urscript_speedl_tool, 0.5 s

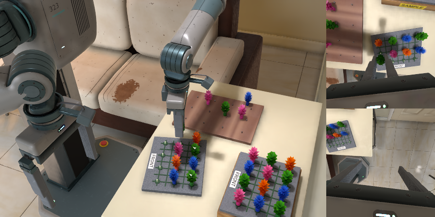R -234 595 474, 0 100 0, -49 0 -87, 128. L -3 785 787, 0 100 0, -16 0 -99, 26. Base. Camera 867, -5 66 75, 100 7 0

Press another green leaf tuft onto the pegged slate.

speedl(in_tool([0.000, 0.000, 0.000, 0.00, 0.00, 0.00]), a=5) # right
rq_move(0) # right
speedl(in_tool([0.000, 0.000, 0.047, 0.00, 0.00, 0.00]), a=5) # left
rq_move(255) # left
set_base([0.000, 0.000, 0.000])
